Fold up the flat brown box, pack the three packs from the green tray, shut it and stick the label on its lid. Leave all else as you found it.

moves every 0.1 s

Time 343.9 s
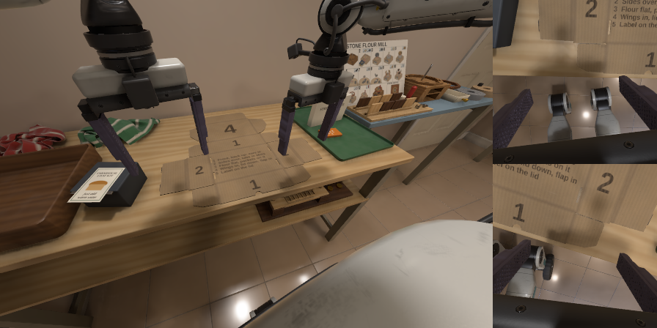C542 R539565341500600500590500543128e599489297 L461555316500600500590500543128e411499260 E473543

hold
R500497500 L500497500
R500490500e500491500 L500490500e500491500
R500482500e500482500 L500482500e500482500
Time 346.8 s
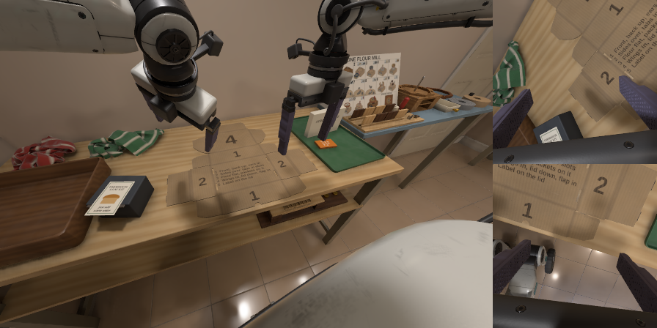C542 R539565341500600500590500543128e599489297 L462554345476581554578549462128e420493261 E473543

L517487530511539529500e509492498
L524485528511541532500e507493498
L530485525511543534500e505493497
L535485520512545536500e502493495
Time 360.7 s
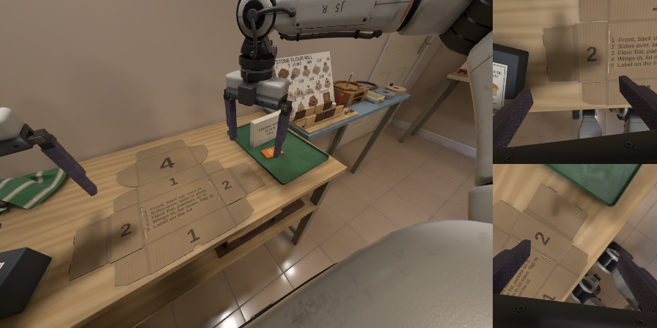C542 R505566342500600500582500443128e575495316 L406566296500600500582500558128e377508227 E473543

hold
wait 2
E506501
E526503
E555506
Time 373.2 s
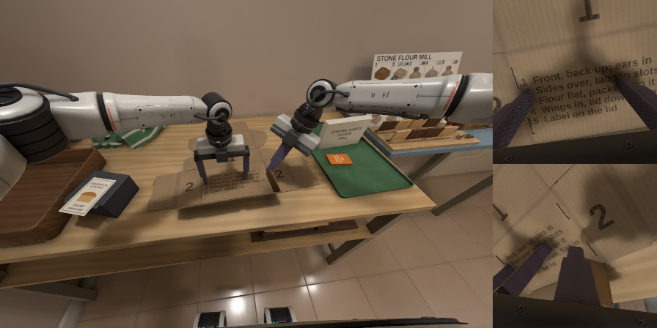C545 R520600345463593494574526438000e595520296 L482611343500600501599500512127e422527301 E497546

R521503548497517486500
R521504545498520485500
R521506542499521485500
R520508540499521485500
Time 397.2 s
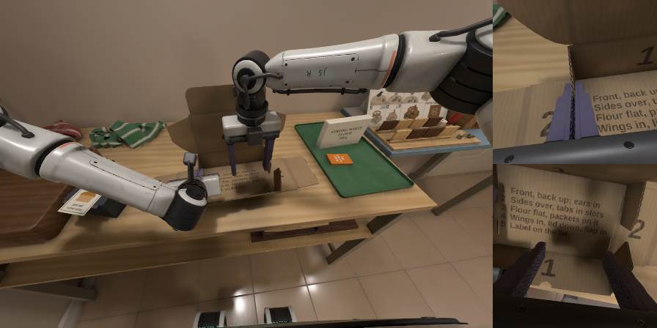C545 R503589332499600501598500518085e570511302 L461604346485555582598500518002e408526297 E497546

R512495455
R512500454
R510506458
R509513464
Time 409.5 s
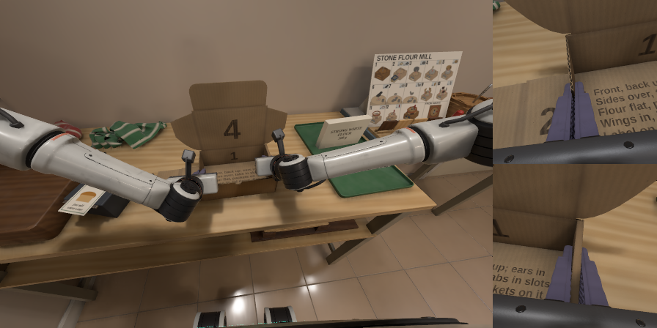C545 R519604363490560579599500513010e592531299 L461608350492559581600500510002e408521296 E497546

R500528499
hold
R500517501
R500518501503501501500
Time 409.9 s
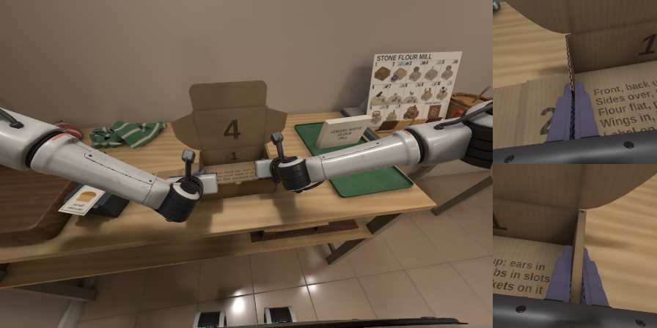C545 R519607362490562578599500513010e592532299 L461608350492559581600500510002e408521296 E497546

R499520501
R499520502
R499520502
hold
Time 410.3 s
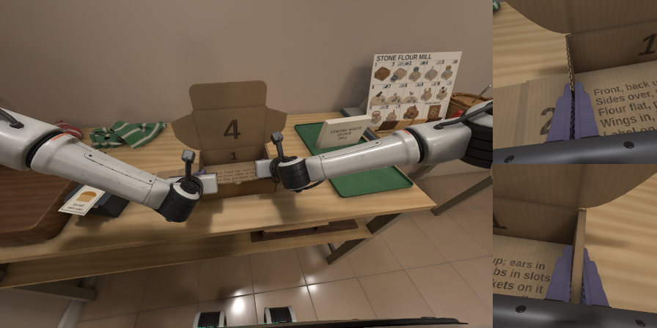C545 R519608362490563577599500513010e591532299 L461608350492559581600500510002e408521297 E497546

hold
L500502502500500500500
hold
hold
hold
R500520502504501501490 L500502502500500500514
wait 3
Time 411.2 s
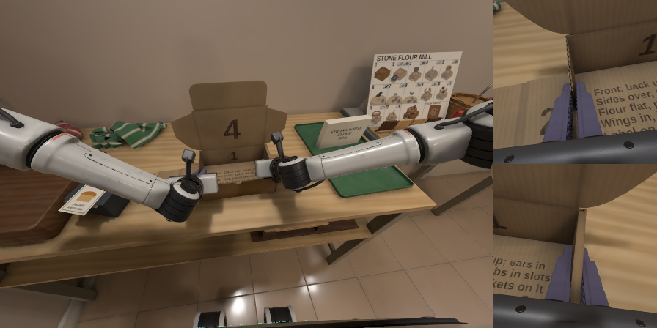C545 R519608362490563577599500512010e592532299 L461608350492559581600500510016e408521297 E497546

hold
hold
R499518502 L500500501
R499515502 L501494498499500499500
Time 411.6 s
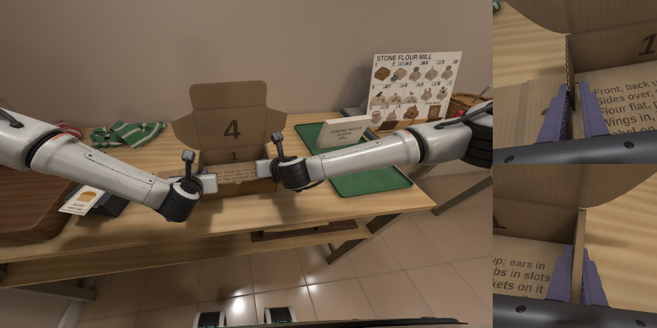C545 R519608362490563577599500512009e592532299 L461608350492559581600500510016e408521296 E497546

R499512502503500501500 L502485493
R499509502502500500500 L502476486
R499506502 L500472480498499498500
R499503502501500500500 L495474477492497493500
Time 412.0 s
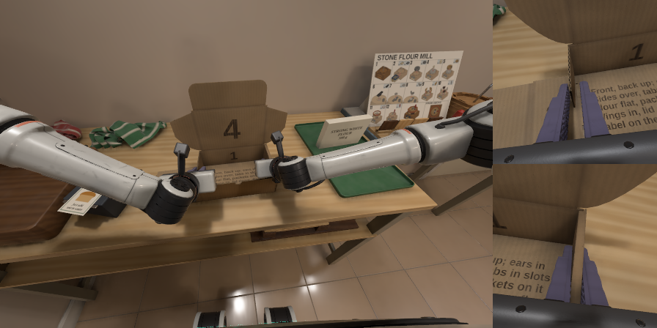C545 R519608361490564577599500513009e591531298 L461598343493560579599498510016e404514293 E497546

R499501502 L492479478486495488500
L490484481483494484500
L489488483482494483500
L489490483482493483500
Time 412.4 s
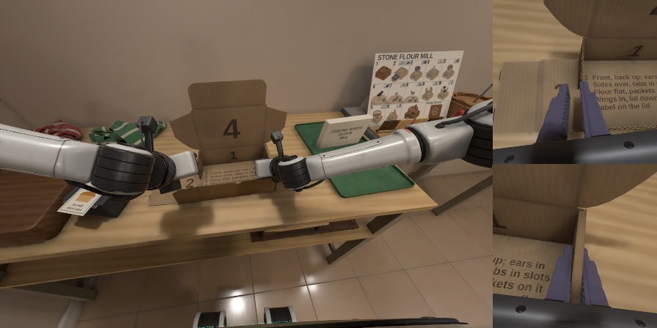C545 R519608361490563577599500513009e592531298 L457590334502578562596481521016e388507279 E497546

L490491483482493483500
L492492482482492484500
L493494479482491484500e481505475
L494497477482490484500e483507477
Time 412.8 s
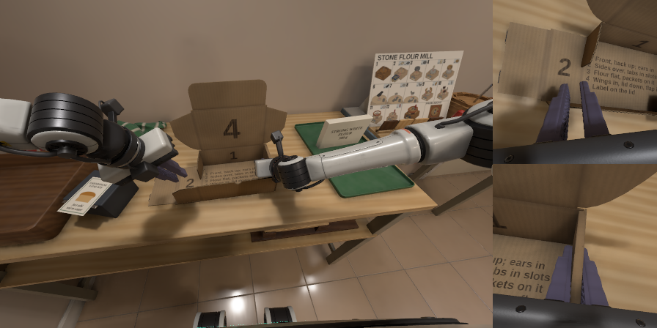C545 R519608361490564577599500513009e591531298 L453586326517590540585466539016e376508265 E497546

L494500476481490485500
L496502475481489486500
L498505474481488487500
L498509473482488487500
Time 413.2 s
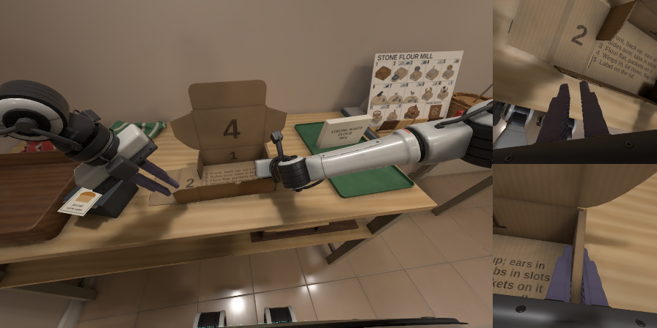C545 R519608361490564576599500513009e591531298 L451586315532593518569464563016e370514258 E497546

L500517477484490489500
L503530487489493493500
L505536496494496496500
L504529499e503504508
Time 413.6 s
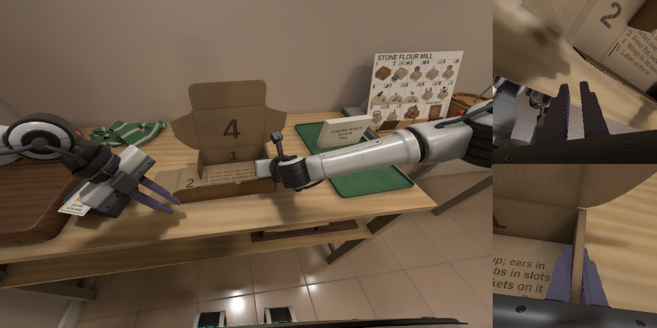C545 R519608361490564576599500513009e591531298 L452598308542591506557469576016e368520257 E497546

R500500500501500500500 L502517500e503500506
L501507501e501501503
hold
hold
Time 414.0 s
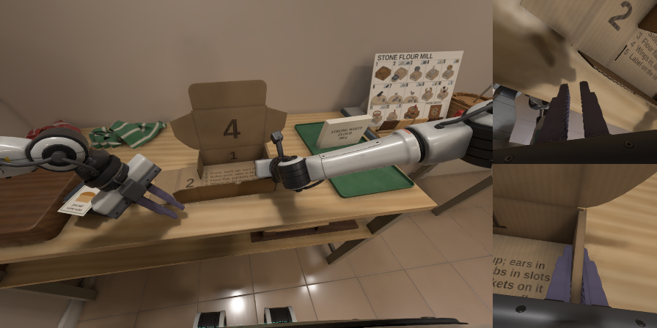C545 R519608361490564576599500513009e592531298 L452602308542591506557469576016e368521258 E497546

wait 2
L500499500
L500498499
L500498498
hold
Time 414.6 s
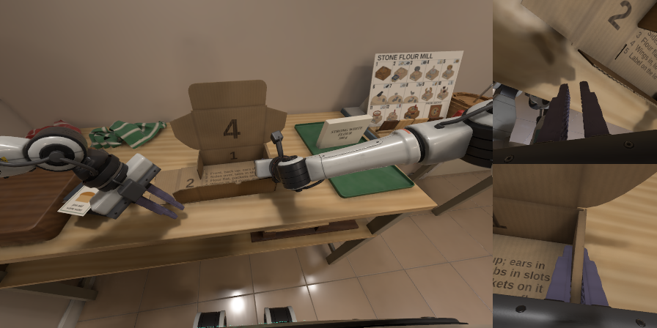C545 R519608361490564576599500513009e591531298 L452602308542591506557469576016e368521258 E497546

hold
L500504511500500500484
L500507523
L499506533
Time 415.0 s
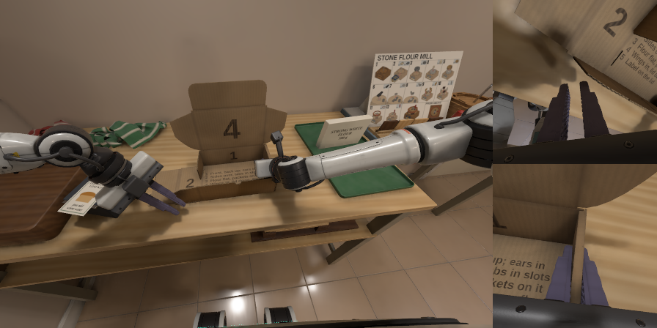C545 R519608361490564576599500513009e591531298 L452603312542591506557469576013e370521261 E497546

L498502540
L506499541e519497529
L516499539e524495532
L528498529e525495530
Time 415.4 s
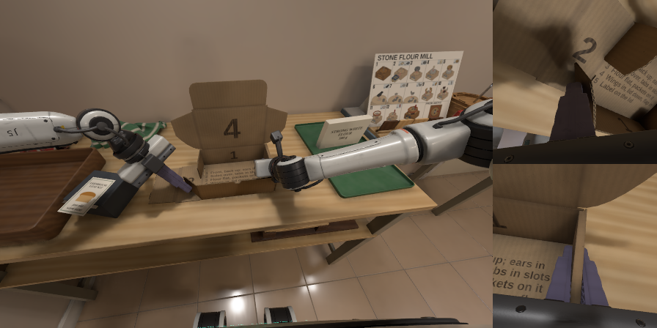C545 R519608362492564576599500511009e591531298 L456603329542591505557470576000e379520274 E497546

L536498517e524496526
L539498503e521494520
L535500492e517493514
L526501489
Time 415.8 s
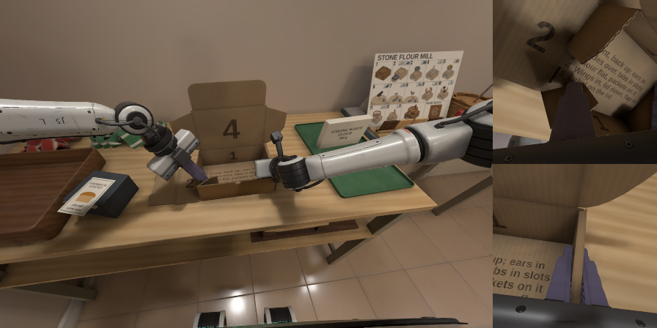C545 R518608361490564576599500513009e591531298 L472603332542591505557469576000e388517283 E497546

L515500490
L500496499
L489489509500501500500
L483473510501503502500
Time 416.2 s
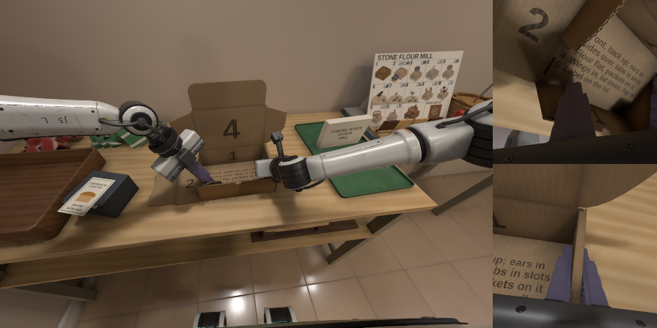C545 R518608361490564576599500513009e592531298 L473601331542591506557469576000e389516283 E497546

L481460507502506504500
L475464506502510507500
R501501500 L468476506502514509500e499488494
R505501494 L463487507503516509500e498491494
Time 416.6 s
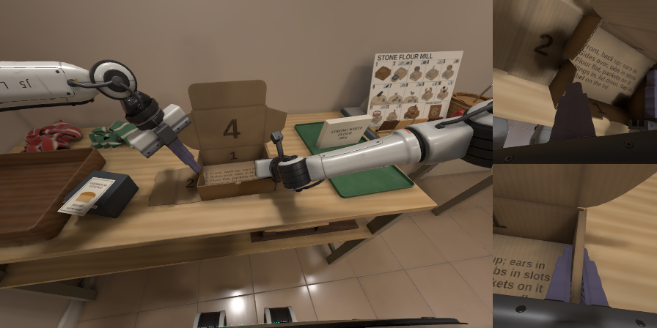C545 R519608361490564576599500513009e592531298 L462586334534594504570472565000e387511279 E497546

R509500488501500501500 L462492506503516509500
R509500490501500505500 L461495506503515510500
R506501494499500508500 L461495506503515510500
R504501497499500509500 L460497505502516510500
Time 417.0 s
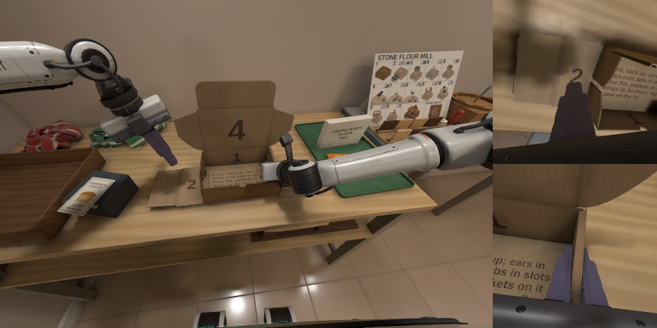C545 R522608357486564576599506513009e598532295 L445583338521598502587480545000e385510277 E497546

R502500499500500508500 L459500504501516510500
R501500500500500506500 L457504502501515510500e495499494
R500500500500500504500 L456510499501515510500e493501493
L461520498500513509500e493505494
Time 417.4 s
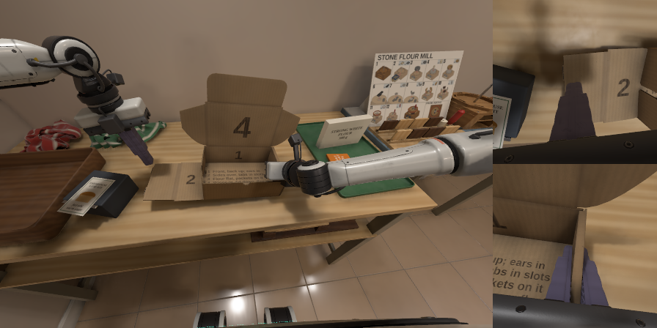C545 R522608357481563575598515512009e602533292 L426585339507600501597493523000e382510274 E497546

L469531497499510507500
L482538499500505504500
L494541500
L500533500500500501500
